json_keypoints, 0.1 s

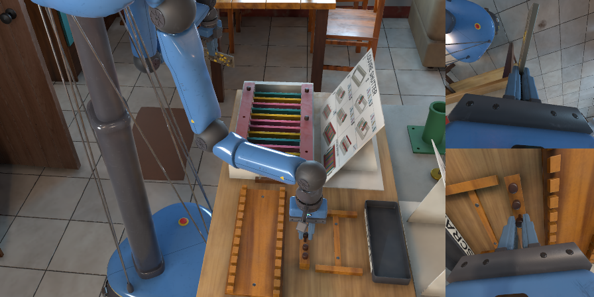R 286 -569 63, 0 0 -100, -88 48 0, 14. L 352 331 145, 6 2 -100, 84 54 6, 7. Base. Camera -171 -1277 1118, 24 71 -66, 93 -36 -6
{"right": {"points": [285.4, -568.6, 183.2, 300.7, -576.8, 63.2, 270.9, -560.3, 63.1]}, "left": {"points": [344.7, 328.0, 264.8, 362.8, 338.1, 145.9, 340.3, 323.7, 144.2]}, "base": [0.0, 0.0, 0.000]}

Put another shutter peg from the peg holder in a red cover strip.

{"right": {"points": [286.1, -565.2, 202.0, 295.2, -569.9, 82.1, 277.7, -560.3, 82.0]}, "left": {"points": [344.6, 327.9, 265.0, 359.9, 336.2, 145.8, 343.1, 325.5, 144.6]}, "base": [0.1, -0.1, 0.000]}
